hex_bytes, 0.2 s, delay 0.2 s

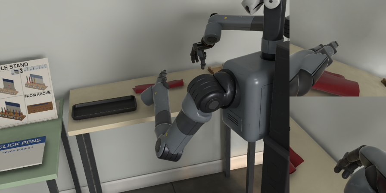R 195 714 1611, -2 100 7, -34 -7 94, 62, tips 17 7 123, 27 86 125, 6 86 124, -13 40 67. L 60 797 1560, 79 41 45, 42 16 -89, 28, tips 58 -104 74, 33 -142 96, 6 -153 101, -22 -145 96. Base. Camera 1622, -5 48 88, 99 11 0

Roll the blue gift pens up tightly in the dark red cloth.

80080080080080080059F800800800800800800800800800800800800800800800800800800B6580080080080080080080080080080180C80B800800800
